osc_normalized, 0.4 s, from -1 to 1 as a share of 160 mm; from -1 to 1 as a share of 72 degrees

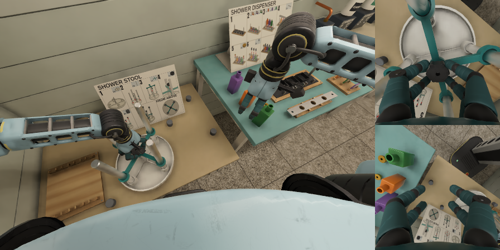R 369 -259 377, 0 0 -100, -74 67 0, 44, tips 18 -30 131, 19 30 131, -19 30 131, -19 -30 131. L 361 177 171, 0 0 -100, -71 70 0, 28, tips 19 21 131, 19 -23 131, -19 -21 130, -19 22 131. Base. Camera 119 -11 750, 49 -8 -87, -15 -99 0

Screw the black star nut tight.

[0.000, 0.000, 0.000, 0.000, 0.000, 0.000, 0.21, 0.000, 0.000, 0.000, 0.000, 0.000, 0.000, 0.000, 0.000, 0.000, 0.000, 0.000, 0.000, 0.003, 0.002, 0.001, 0.001, 0.000, 0.480, 0.30, -0.006, 0.035, 0.007, 0.000, -0.013, 0.000, 0.000, -0.019, 0.006, 0.000, 0.019, 0.001, 0.000, 0.000, 0.000]
